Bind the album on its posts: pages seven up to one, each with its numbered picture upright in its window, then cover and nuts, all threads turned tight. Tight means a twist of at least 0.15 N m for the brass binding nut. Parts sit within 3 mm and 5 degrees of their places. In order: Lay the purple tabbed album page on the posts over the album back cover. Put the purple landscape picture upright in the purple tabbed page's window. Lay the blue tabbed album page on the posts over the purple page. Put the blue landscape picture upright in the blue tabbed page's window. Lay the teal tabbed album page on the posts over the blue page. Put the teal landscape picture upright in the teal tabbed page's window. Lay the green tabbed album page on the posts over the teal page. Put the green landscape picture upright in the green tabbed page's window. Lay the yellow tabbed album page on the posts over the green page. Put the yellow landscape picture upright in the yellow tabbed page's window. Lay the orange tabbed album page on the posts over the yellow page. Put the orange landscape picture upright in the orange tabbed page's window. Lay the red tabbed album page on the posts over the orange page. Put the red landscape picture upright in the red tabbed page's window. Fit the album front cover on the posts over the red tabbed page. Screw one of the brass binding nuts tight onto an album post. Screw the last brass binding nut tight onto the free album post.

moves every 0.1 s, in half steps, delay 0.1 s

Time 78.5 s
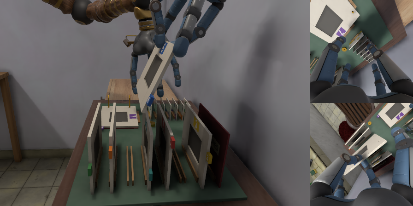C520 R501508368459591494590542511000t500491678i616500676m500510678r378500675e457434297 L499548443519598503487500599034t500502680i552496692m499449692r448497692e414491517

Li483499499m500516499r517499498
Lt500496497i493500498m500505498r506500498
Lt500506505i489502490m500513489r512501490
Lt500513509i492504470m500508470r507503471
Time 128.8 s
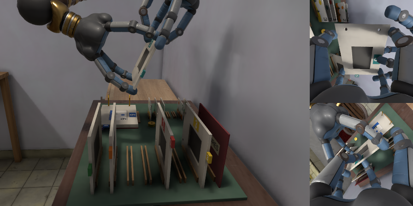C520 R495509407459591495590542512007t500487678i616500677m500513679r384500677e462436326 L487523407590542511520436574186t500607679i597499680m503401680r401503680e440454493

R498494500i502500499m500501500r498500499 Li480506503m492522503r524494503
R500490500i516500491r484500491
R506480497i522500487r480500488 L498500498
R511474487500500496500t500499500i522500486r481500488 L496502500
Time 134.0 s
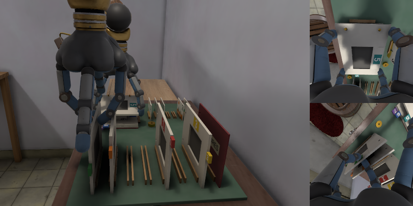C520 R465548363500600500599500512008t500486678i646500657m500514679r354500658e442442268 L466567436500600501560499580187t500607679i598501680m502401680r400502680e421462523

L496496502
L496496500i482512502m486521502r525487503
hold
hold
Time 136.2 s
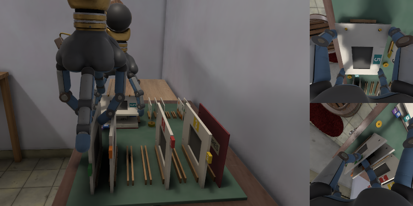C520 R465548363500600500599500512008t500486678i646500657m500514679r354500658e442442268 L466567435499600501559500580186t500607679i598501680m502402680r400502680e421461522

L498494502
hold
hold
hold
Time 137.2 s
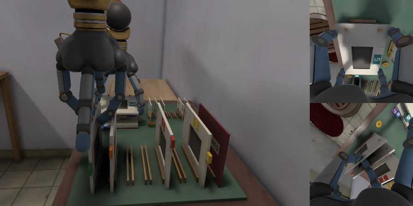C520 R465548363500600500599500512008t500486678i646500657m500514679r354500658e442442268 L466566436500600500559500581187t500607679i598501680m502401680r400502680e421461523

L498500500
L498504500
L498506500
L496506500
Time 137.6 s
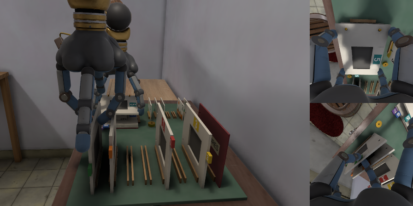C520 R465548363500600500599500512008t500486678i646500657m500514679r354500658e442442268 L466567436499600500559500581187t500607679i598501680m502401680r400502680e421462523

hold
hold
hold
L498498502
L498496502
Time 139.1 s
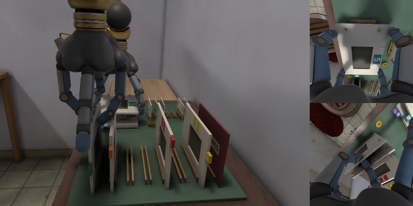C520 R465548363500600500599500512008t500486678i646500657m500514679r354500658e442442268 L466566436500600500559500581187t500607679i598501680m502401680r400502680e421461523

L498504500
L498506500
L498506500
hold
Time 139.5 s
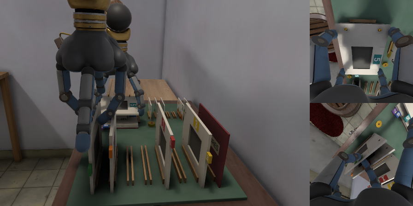C520 R465548363500600500599500512008t500486678i646500657m500514679r354500658e442442268 L466567436499600500559500581187t500607679i598501680m502401680r400502680e421462523

hold
L496498502
hold
hold
L498498500
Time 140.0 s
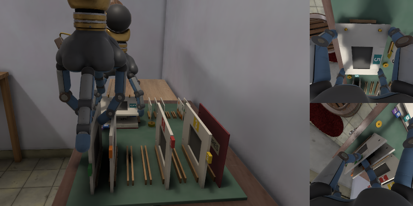C520 R465548363500600500599500512008t500486678i646500657m500514679r354500658e442442268 L466567436500600500559500581187t500607679i598501680m502401680r400502680e421462523

Rt500504500m500496500 L498502500
L498510500
Rt500504500m500495500 L498518500
Rt500500499i499500501m500498499 L498524500
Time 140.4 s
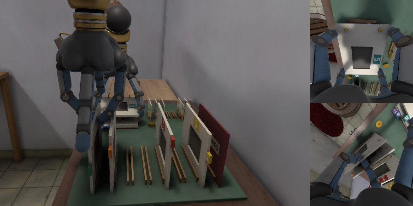C520 R465548363500600500599500512004t500488679i646500657m500512679r354500658e442442268 L466569436499600500559500581187t500607679i598501680m502401680r400502680e421464523

Rt500508495i496500504m500487492r502500501 L498524500
Rt500516489i493500506m500476483r505500505 L498516500
Rt500521486i493500506m500471478r508500506 L498508500
Ri492500506r508500506
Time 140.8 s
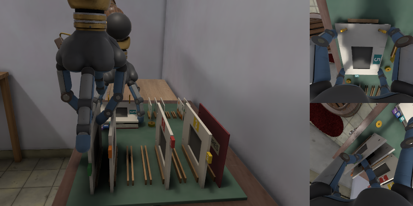C520 R465548363500600500599500512000t500490678i642500661m500509678r358500661e442442268 L466574436499600500559500581187t500607679i598501680m502401680r400502680e421467522

Ri492500506r508500506 L498498502
Ri492500506r508500506
Ri492500505r508500505
Ri492500505r508500505
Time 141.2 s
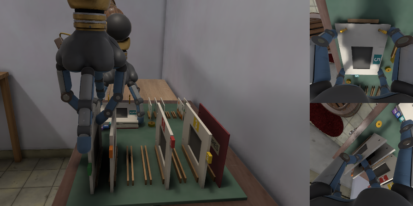C520 R465548363500600500599500512000t500490677i632500668m500509678r368500668e442442268 L466574436499600500559500581187t500607679i598501680m502401680r400502680e420467522

Ri492500505r508500505 Lt500491503i487508502m496517503r518496503
R498492500i492500505r508500505 L498500500t500496501i496503501m497506501r506497501
R498482500r508500504 Lt500501500i501500500m499499500r499500500
R498464502 Lt500501500i501500500m499498500r498499500
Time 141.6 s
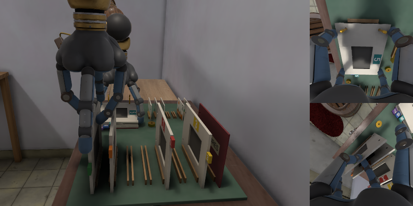C520 R465547363500600500599500512000t500490677i623500674m500509678r378500674e442442267 L466574436499600500559500581188t500608679i599500680m503401680r400502680e420467522

R498448502 L498494502t500502500i502501500m499498500r498499500
R498428500r503500501e496454500 L498478502t500502500i502501500m499498500r498499500e504484500
R498412500e492444499 L498460500t500504499i507501500m498494500r494499500e504472502
R498404500e490444499 L500438500500498500500t500508496i514500496m497486496r487498496e504466504
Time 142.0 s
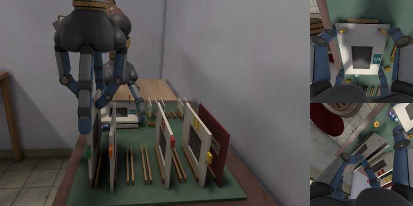C520 R465534363501600500599499512000t500490677i621500676m500509678r383500676e440432266 L466571436500600500559500581194t500611679i602500680m503397680r397502679e421463523

R500404500500500502500e490450499 L508426503500494498500t500508496i514500495m498487495r487499495e501462510
R508410503499500506500e495458506 L523436506498482496500t500505497r491499496e501468506
R522422504499500508500e504472517 L543452510497470494500i505500497
R550448505498500516500e521490532 L557468512497462490500t500499500
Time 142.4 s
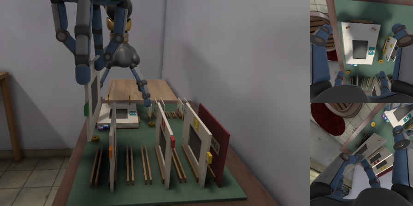C520 R466514363498600500599502512000t500490677i621500676m500509678r384500677e438422266 L470557437502600499551499586196t500618675i616500676m501384675r383501675e420456525

R576472508497500526500 L565476515497456488500t500499500
R589488511497500532500 L567480515497454488500
R593494512495500532500 L565482517497454488500
R587496511495500528500e555532588 L559480512497458488500
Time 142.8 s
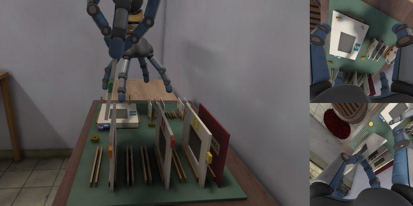C520 R483508366478598498597522512000t500490677i621500676m500509678r384500677e448427279 L485552440511599500519498598196t500618675i617500674m500383675r383500675e421457524

R580496508495500526500e551528594 L553480512497462488500
R564494507496500520500e542528585 L543484510497468490500
R544498505497500514500e531524570 L531488507499476492500
R524498500497500508500e519512548 L516492504498486496500
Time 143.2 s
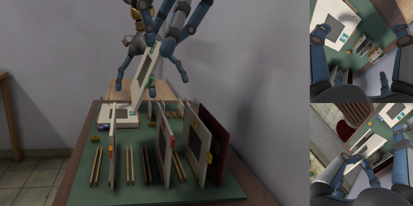C520 R499507368460591496591540511000t500490677i621500676m500509678r384500677e456432296 L497549443518598502492500600196t500618675i617500674m500383675r383500675e422457523

R508498499 L504496500
hold
hold
hold
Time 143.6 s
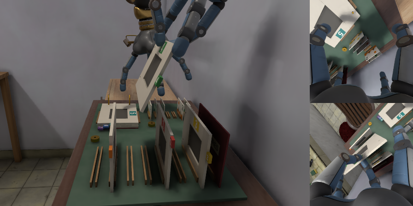C520 R501507368458590495590543511000t500490677i621500676m500509678r384500677e456432298 L499548443519598502488501599196t500618675i617500674m500383675r383500675e422457523

Lt500490505i495499503m500505503r505499502
Lt500454516i474498512m499526511r522499510
Lt500417514i448496516m499552516r560497516
Lt500392493i427496512m499572512r571497512
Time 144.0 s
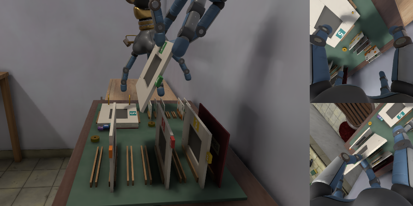C520 R501507368458591495590542511000t500490677i621500676m500509678r384500677e457432298 L499548443519598502488500599172t500588687i604499682m500397682r395499681e422457523

Lt500398468i435497503m499557505r562498504
Lt500438470i461498499m500531500r535499499
Lt500480488i491499500r507499500
Lt500499499i499500499m500509498r501500499
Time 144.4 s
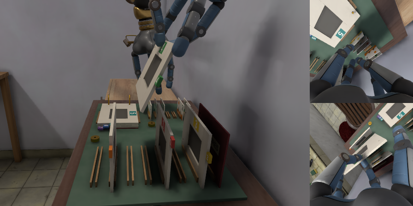C520 R501507368458591495590542511000t500490677i621500676m500509678r384500677e457432298 L499548443519598502488500599000t500475663i535495690m499459691r463497690e422457523

Lt500508506i495502490m500519487r507501490
Lt500508506i492504469m500511467r512503469
Lt500514509i500504450m501501451r503503450
Lt500520513i507503458m501497456r494502458
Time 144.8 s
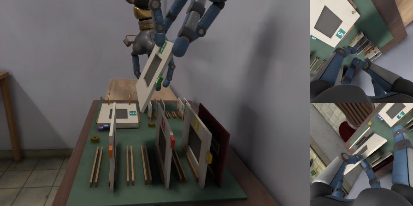C520 R501507368458591495590542511000t500490677i621500676m500509678r384500677e456432298 L499548443519598502488500599000t500477664i524498669m499468675r476499669e422457523

Lt500526517i510501474m501502464r489501474
Li506501494m500496489r495500490
Lt500505502i503500496m500496496r496500496
Lt500504502m500502499
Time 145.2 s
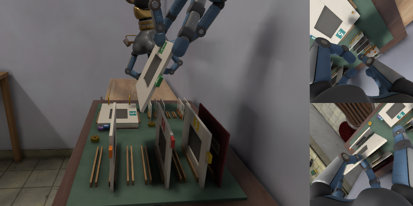C520 R501507368458591495590542511000t500490677i621500676m500509678r384500677e457432298 L499548443519598502488500599014t500499678i534500635m500466636r468500633e422457523

Lt500510504m500505502
Lt500510504m500505502
Lt500510504m500504502
Lt500510503m500501503
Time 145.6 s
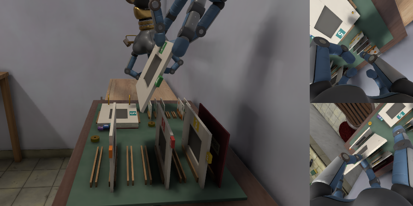C520 R501507368458591495590542511000t500490677i621500676m500509678r384500677e456432298 L499548443519598502488500599020t500509682i534500632m500470637r466500632e422457523

Lt500510503
Lt500510503m500499504
Lt500510502m500499504
Lt500510502m500499504
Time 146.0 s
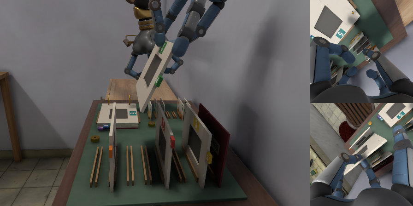C520 R501507368458591495590542511000t500490677i621500676m500509678r384500677e456432298 L499548443519598502488500599033t500522686i534500632m500470641r466500632e422457523

Rm500473480 Lt500511502m500499504
Lt500511501m500499504
Lt500511501m500499504
Lt500511501m500499504
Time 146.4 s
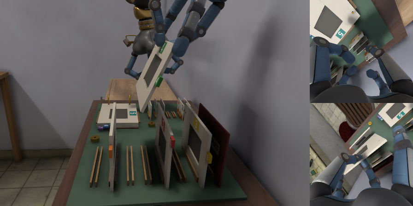C520 R501507368458591495590542511000t500490677i621500676m500509678r384500677e456432298 L499548443519598502488500599048t500535688i534500632m500468646r466500632e422457523

Lt500513500m500498505
L498504500t500515500m500498505
L500514500t500515499m500497505
L502526500t500515498m500497505
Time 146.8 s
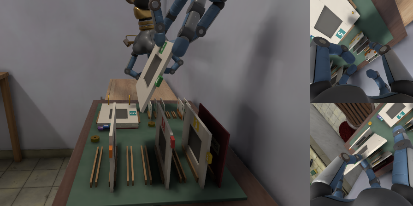C520 R501507368458591495590542511000t500490677i621500676m500509678r384500677e456432298 L499549443519598502488500599067t500552689i534500632m500466652r466500632e422458522

L502536500t500515498m500497505e507518487
L500536500t500514497m500497505
L500530500t500511497m500497505
L498522500t500505497m500496505
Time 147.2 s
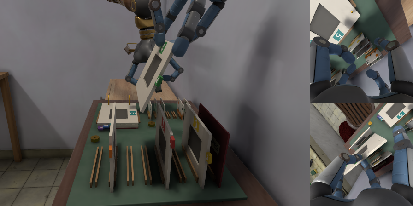C520 R501507368458591495590542511000t500490677i621500676m500509678r384500677e456432298 L500557444519598502488500599090t500571686i534500632m500462659r466500632e422462521

L498512500t500499498m500496505
Lt500495498m500496504
Lt500493498m500496504
Lt500491497m500496504
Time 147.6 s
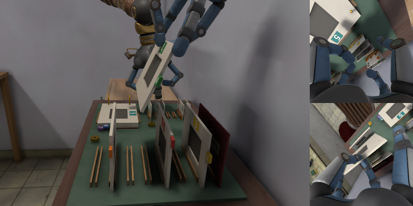C520 R501507368458591495590542511000t500490677i621500676m500509678r384500677e456432298 L500559444519598502488500599094t500570683i534500632m500457665r466500632e422463521

Lt500491497m500496504
Lm500496504
Lm500495504
Lm500498501
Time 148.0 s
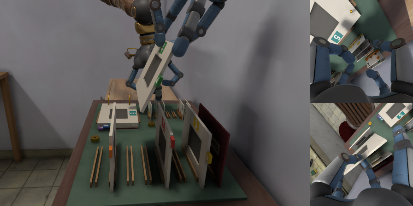C520 R501507368458591495590542511000t500490677i621500676m500509678r384500677e456432298 L500559444519598502488500599089t500560679i534500632m500452670r466500632e422463521

L496500500m500498501
Lm500499501
L498502500
L498504500m500499501
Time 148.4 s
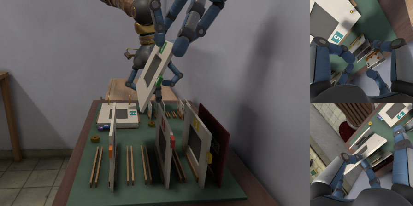C520 R501507368458591495590542511000t500490677i621500676m500509678r384500677e457432298 L500560444519598502488500599092t500560679i534500632m500449672r466500632e422463521

L498506498m500499501
L498506498m500499501
L496508500m500499501
L496512500m500499501
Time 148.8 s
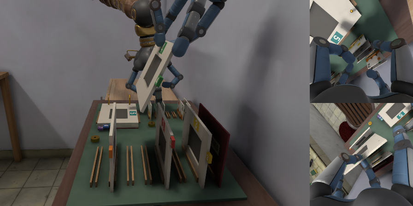C520 R501507368458591495590542511000t500490677i621500676m500509678r384500677e456432298 L499562443519598502488500599093t500560679i534500632m500448673r466500632e422465520

L498516500m500498501
L498518500
L498518500m500498501
L498514500
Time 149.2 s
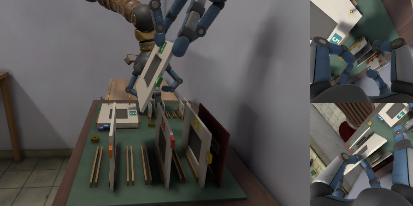C520 R501507368458591495590542511000t500490677i621500676m500509678r384500677e457432298 L500566443519598502488500599095t500560679i534500632m500446674r466500632e422467520

L498506500m500499501
Lm500499501
L496498500m500499501
Lm500498501
